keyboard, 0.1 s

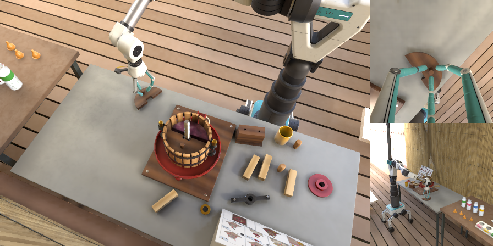R -225 1051 758, 0 100 0, 28 0 96, 28, tips 0 -20 200, 18 10 199, -18 10 199. Base. Camera 1091, -2 88 48, 100 2 0

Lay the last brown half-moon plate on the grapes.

> d1 x1
